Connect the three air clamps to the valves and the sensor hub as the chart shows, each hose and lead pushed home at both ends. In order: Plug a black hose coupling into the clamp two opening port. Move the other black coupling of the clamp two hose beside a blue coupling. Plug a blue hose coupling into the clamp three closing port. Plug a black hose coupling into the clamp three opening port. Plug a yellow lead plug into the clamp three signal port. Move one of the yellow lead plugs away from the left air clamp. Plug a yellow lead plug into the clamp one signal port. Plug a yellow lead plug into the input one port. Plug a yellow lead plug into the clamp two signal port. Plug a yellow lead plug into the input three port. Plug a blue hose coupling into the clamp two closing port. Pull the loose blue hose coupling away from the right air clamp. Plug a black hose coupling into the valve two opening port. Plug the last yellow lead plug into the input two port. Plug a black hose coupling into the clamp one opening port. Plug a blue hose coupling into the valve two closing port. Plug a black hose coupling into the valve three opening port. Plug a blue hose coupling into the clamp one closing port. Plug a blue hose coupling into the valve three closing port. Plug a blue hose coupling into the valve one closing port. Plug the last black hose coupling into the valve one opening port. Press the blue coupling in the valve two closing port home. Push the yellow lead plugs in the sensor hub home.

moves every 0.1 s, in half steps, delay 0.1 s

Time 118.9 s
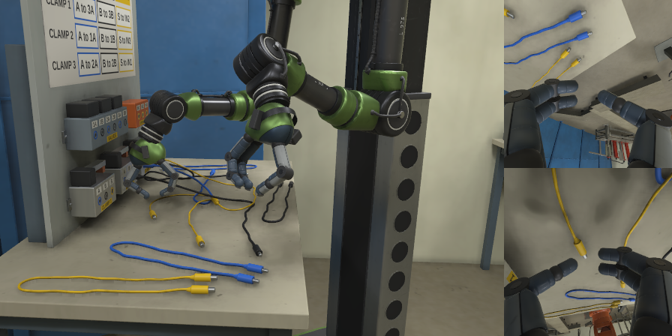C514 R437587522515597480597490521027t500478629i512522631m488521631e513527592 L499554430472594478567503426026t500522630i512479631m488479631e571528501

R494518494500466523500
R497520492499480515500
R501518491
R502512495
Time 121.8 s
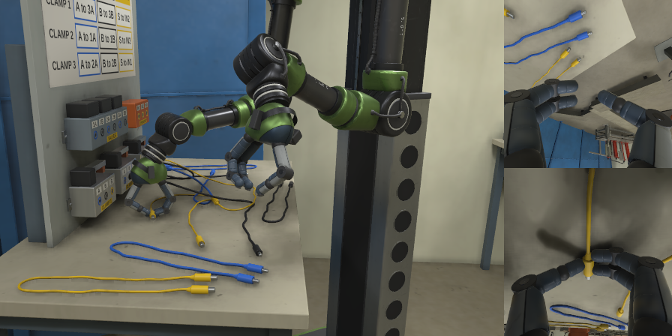C514 R436599520507598482593500537007t500488627i512512629m488512630e513527592 L499554430472594478567503426026t500522630i512479631m488479631e571528501

R503474503
R501452502
R503426501499502498500t500506497i500495498m500494497
R502410499499504498500
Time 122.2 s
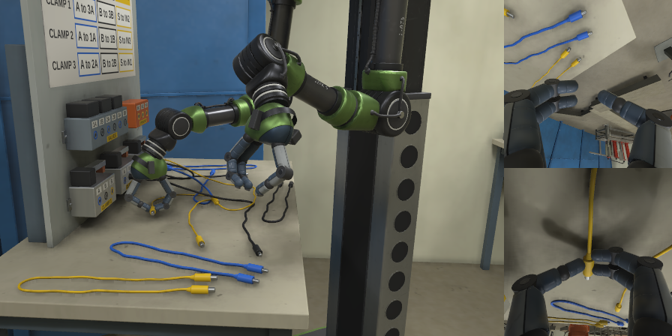C514 R436593520507598482593500537007t500488627i512512630m488512630e514527593 L499554430473594478567503426026t500522630i512479631m488479631e571528501

R504408499501512491500
R504420499502522487500t500507497
R505442496503538478500t500508496i500494497m500493497
R504464494504552471500
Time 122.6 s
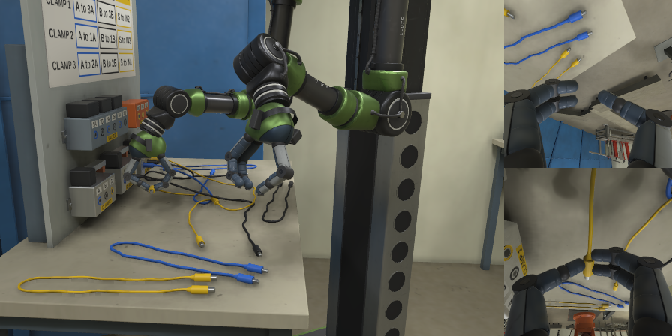C514 R437580520511597481596494527007t500488627i512512630m488512630e513527592 L499554430472594478567503426026t500522630i512479631m488479631e571528501

R504482492505564468500t500506497m500494497
R504490492506572470500
R502494493508576474500
R498494494510578479500t500507496m500493496
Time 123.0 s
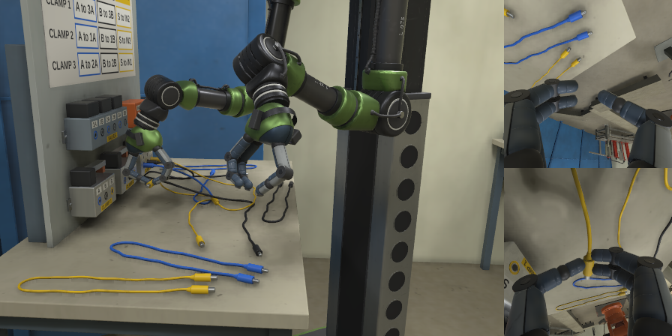C514 R437578518520595477597477489007t500488628i512512630m488512630e508526587 L499554430473594478567503426026t500522630i512479631m488479631e571528501

R495494493510580486500t500508495i500493496m500492496
R492494495512582491500t500509495i500492496
R490492495512582498500t500510494m500491495
R487492498513582502500
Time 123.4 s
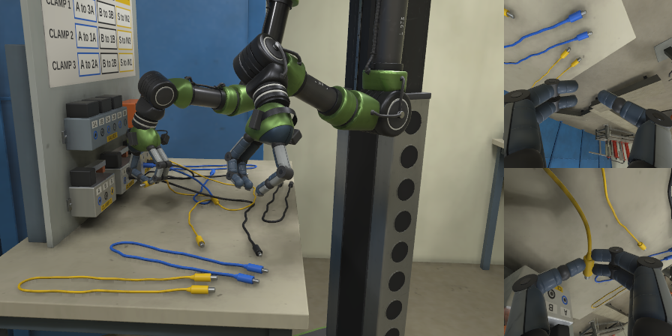C514 R436577517515595474580473446007t500488627i512512630m488512630e504524582 L499554430472594478567503426026t500522630i512479631m488479631e571528501

R487490498514582508500
R485488501515582512500
R484488504515580518500
R482488504516576520500
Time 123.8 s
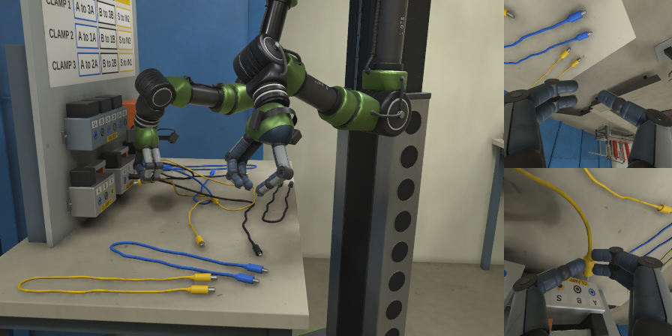C514 R433575517499598478548482414006t500489627i512512630m488512630e501523577 L499554430472594478567503426026t500522630i512479631m488479631e571528501

R479500508514566520500
R477512506513556519500
R475530507511540513500t500508496m500492496
R472538506509526507500t500506497i500494497m500494497
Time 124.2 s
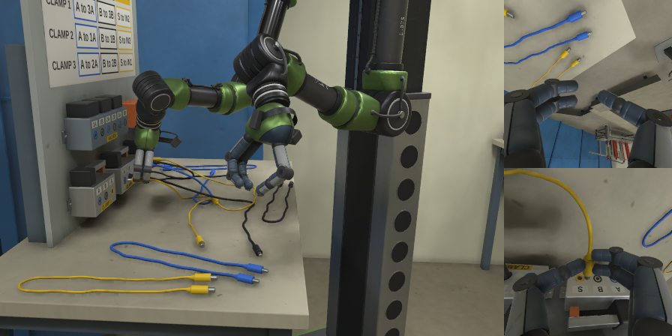C514 R429577518482598489518492402007t500488627i512512630m488512630e499521572 L499554430472594478567503426026t500522630i512479631m488479631e571528501

R474540505
R478532504503506501500
R484522504502502499500
R490512502
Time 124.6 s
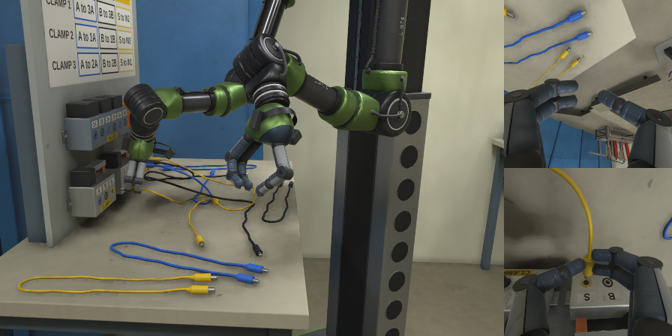C514 R425583519481598493512495401007t500488628i512512630m488512630e495519569 L499554430472594478567503426026t500522630i512479631m488479631e571528501

R494506502
hold
hold
hold
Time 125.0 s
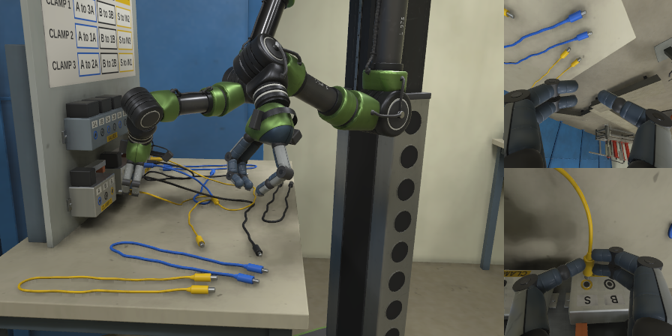C514 R424584519481598493512495401007t500488628i512512630m488512630e494518569 L499554430472594478567503426026t500522630i512479631m488479631e571528501

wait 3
R498494501
R494490502499502498500
R488490502
R484492504
R484498502
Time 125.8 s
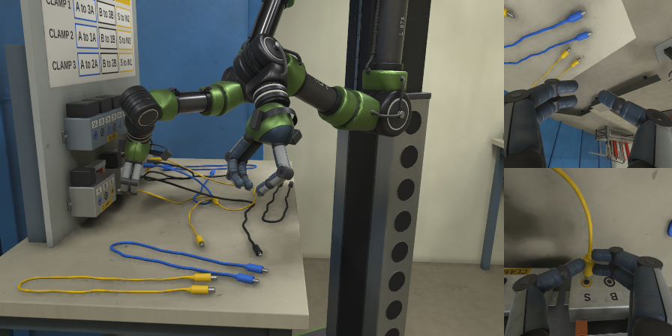C514 R423583519482598493511495401007t500488628i512512630m488512630e493518568 L499554430472594478567503426026t500522630i512479631m488479631e571528501

R484500504
R486502503
R486500503
R488498502
